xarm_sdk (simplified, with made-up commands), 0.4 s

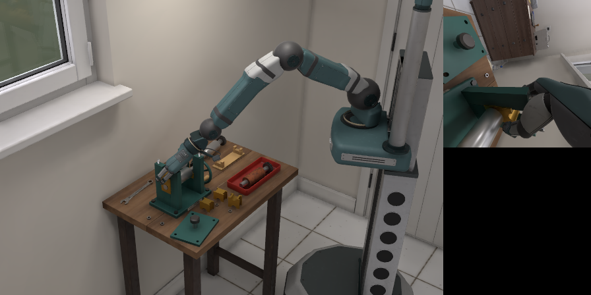R 704 308 136, 53 -25 -81, 43 90 0, 42, tips 15 18 124, 24 75 126, 7 75 125. Base. Camera 168 1896 1266, 18 -84 -52, -98 -21 0
arm.set_servo_cartesian([704.2, 308.4, 135.9, -179.8, 35.8, 154.9])
arm.set_gripper_position(373)
arm.move_thumb(15.1, 18.0, 124.4)
arm.move_index(24.2, 75.0, 125.8)
arm.move_middle(6.9, 75.4, 125.1)
base.move(0.0, 0.0, 0.0)

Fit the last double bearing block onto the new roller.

arm.set_servo_cartesian([688.2, 303.6, 203.8, -180.1, 37.0, 155.7])
arm.set_gripper_position(371)
arm.move_thumb(14.9, 18.2, 124.4)
arm.move_index(24.2, 74.9, 125.8)
arm.move_middle(6.9, 76.0, 125.1)
base.move(0.1, 0.0, 0.0)
